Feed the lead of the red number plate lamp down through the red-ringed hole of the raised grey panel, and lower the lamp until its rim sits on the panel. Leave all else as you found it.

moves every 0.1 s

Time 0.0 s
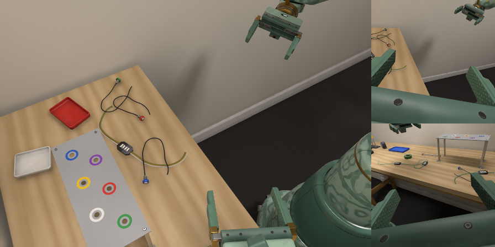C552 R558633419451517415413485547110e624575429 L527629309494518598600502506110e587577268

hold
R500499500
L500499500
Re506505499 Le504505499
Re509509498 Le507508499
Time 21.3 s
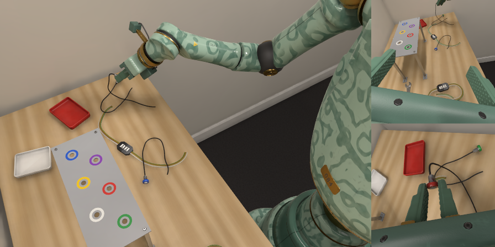C552 R452652411431570517547526585017e557634407 L520620270451533581585539535110e608639233

R489447508477504504500e467495464 L490494515491501507500e482503509
R490444505476505502500e462485478 L489494516490501508500e482502508
R493443501476505500500e459477484 L489493517489502509500e482501508
R496442496475505499500e458472483 L489494518489502509500e482501510
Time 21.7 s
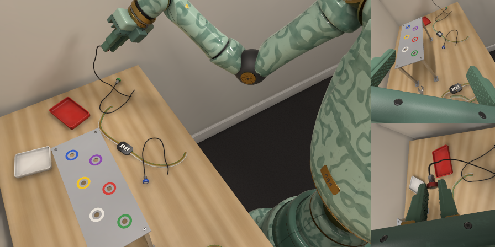C552 R447625414428569494551559563017e541629396 L515617278448540576579555525110e600640237

R498443487475505497500e458468481 L488495517490501508500e482501511
R499445480475505494500e462465484 L488495517490501508500e482500511
R500447472475504492500e469466494 L488496517489502509500e483500512
R501449466476504491500 L489496517489502509500e484500513
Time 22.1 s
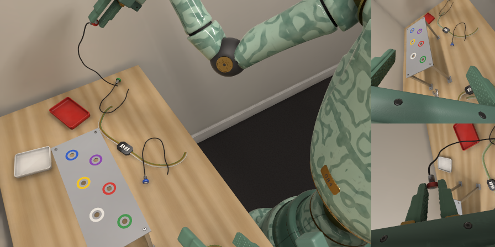C552 R446601405431567472559574533017e525615390 L509615286445545570572569513110e593640242

R502452460477504489500 L489496517490501508500e485500514
R502455456477504487500 L489496516490501508500e486499514
R502459453478504485500 L489497515490502508500e488499513
R503462450479504484500 L490498514491501507500e489499513
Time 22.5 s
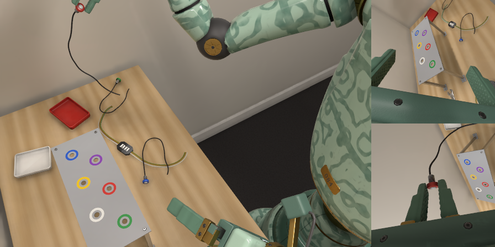C552 R447581387441566453573568504017e517602390 L504614293441548565563578500110e586639248

R503467448480503482500 L491498513492501507500
R503472446481503480500 L492498512492501506500
R503478444482503479500 L493498511493501505500
R503484442484503479500 L494499510494501505500
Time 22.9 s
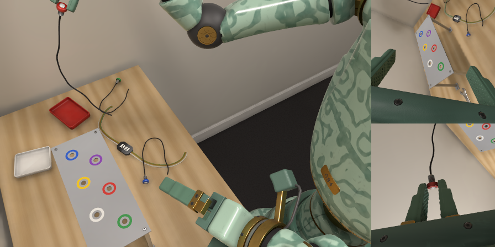C552 R448568364457564436589543483017e512591384 L500613298437550560555583489110e582639252

R504490443486503479500 L495499508495501505500
R504494448488503480500 L496499506496501504500
R503498457491502482500 L497499506497500503500
R502499465493501486500 L497499505498500502500
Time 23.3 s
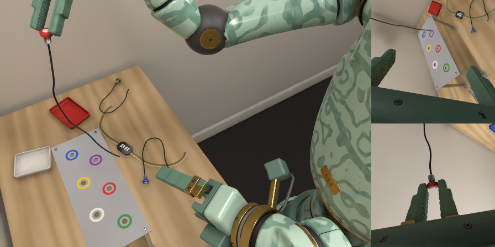C552 R449565341474562426596511475017e511584370 L498613301435550557550585483110e581639255

R502500477495501491500 L498499504498500501500
R502500486498501495500
R501500494499500498500
hold
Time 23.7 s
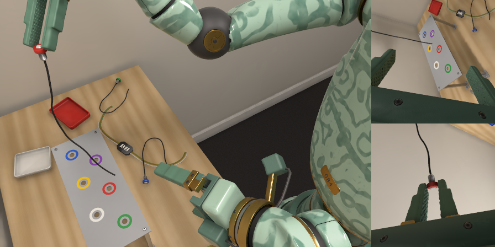C552 R449565334479561423597500474017e512582365 L497613302434550556549585481110e580638256

R500500500500500500500
hold
L500500500
R501499500
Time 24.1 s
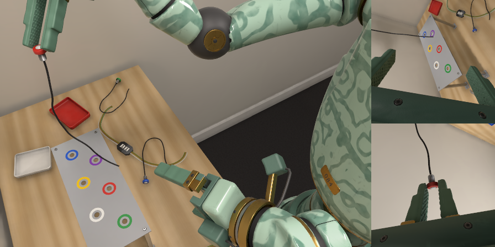C552 R449565334479561423597500474017e512582365 L497613302434550556549585481110e580638256

hold
hold
hold
hold
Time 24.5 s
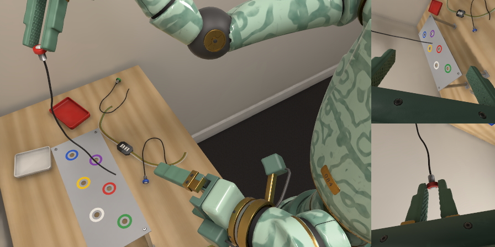C552 R449565334479561423597500474017e512582365 L497613302434550556549585481110e580638256

hold
hold
hold
hold
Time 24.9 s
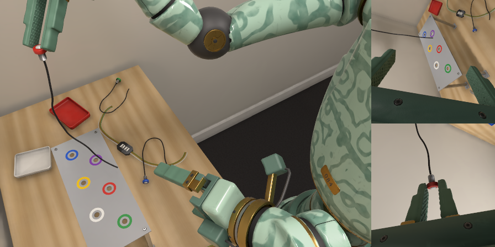C552 R449565334479561423597500474017e512582365 L497613302434550556549585481110e580638256

hold
hold
hold
hold
R500500500
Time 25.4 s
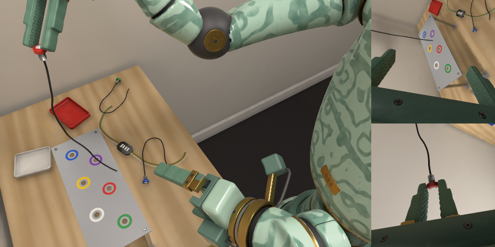C552 R449565334479561423597500474017e512582365 L497613302434550556549585481110e580638256

R500501499
R499502499
R497503498
R496504498
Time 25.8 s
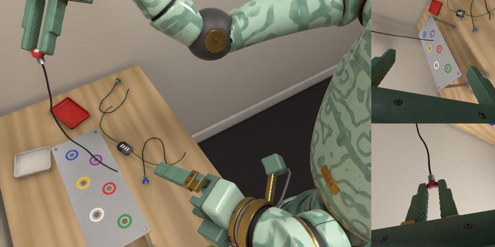C552 R448567333480560423597500474017e512582364 L497613302434550556549585481110e580638256

R495506498
R494507497
R494507496
R494507497
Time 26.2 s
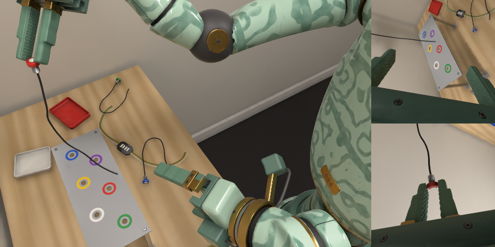C552 R445570332480561423597500474017e512581361 L497613302434550556549585481110e580638256

R494507497
R494506497
R495506497
R496505497
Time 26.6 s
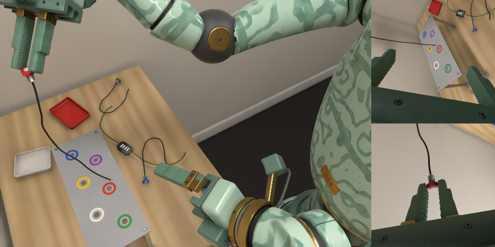C552 R443573330480561423597500474017e513580359 L497613302434550556549585481110e580638256

R497504498
R498502499
hold
R500500500
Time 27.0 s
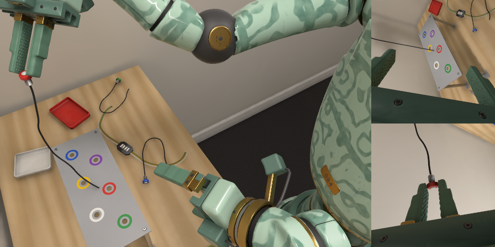C552 R442574330480561423597500474017e513579359 L497613302434550556549585481110e580638256

hold
hold
hold
hold
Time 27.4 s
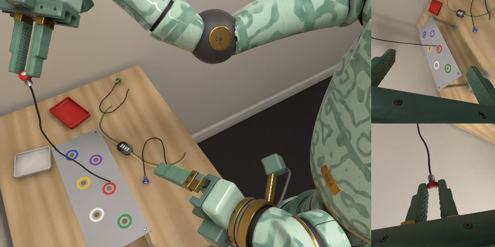C552 R442574330479561423597500474017e513579359 L497613302434550556549585481110e580638256

R501499500
hold
R501499500
hold
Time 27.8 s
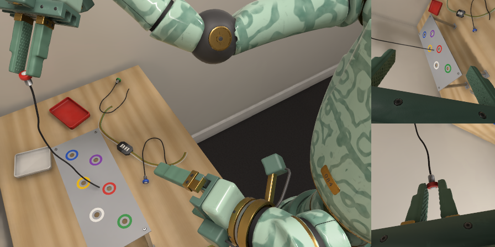C552 R442574330479561423597500474017e513579359 L497613302434550556549585481110e580638256

hold
hold
hold
hold
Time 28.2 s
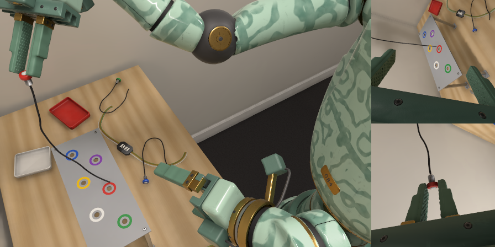C552 R442574330479561423597500474017e513579359 L497613302434550556549585481110e580638256

hold
hold
hold
hold
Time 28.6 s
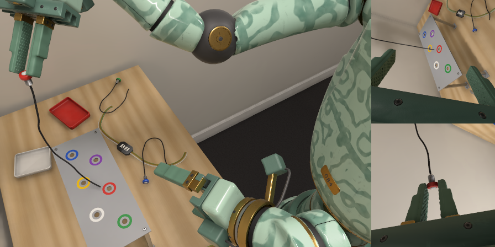C552 R442574330479561423597500474017e513579359 L497613302434550556549585481110e580638256

hold
hold
hold
hold
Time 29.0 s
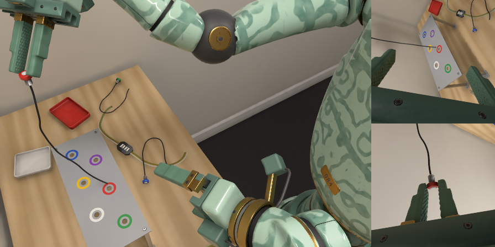C552 R442574330479561423597500474017e513579359 L497613302434550556549585481110e580638256

hold
hold
hold
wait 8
R501500500
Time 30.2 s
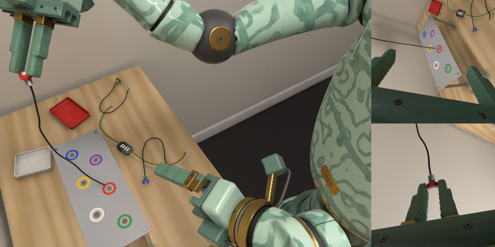C552 R442574330479561423597500474017e513579359 L497613302434550556549585481110e580638256

R502500500
R502501499
R503502499
R503502499
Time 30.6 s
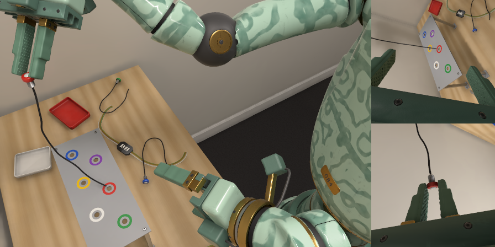C552 R442575329479561423597500474017e513581358 L497613302434550556549585481110e580638256

R503502499e501507502
R503503500
R503503500
R503503499
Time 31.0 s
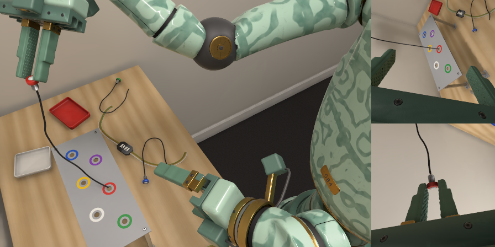C552 R444576329479561423597500474017e514583359 L497613302434550556549585481110e580639256

R504503499
R504503500
R503503500
R504503499
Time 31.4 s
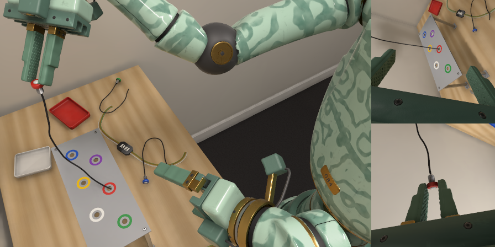C552 R445578329479561423596500474017e514585358 L497613302434550556549585481110e580638256

R505503499
R506504499
R507505498
R508506498
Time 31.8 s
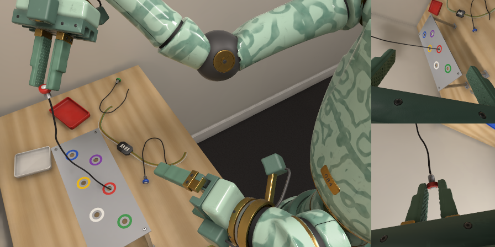C552 R448580328479561423596500474017e516589358 L497613302434550556549585481110e580639256

R509508499
R509508498
R509509498
R508510498
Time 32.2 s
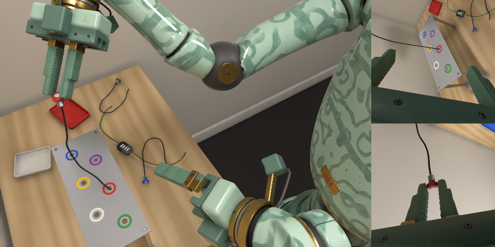C552 R451584328479561423596500474017e518595357 L497613302434550556549585481110e580638256

R507511498
R506510499
R505507499
R503504500
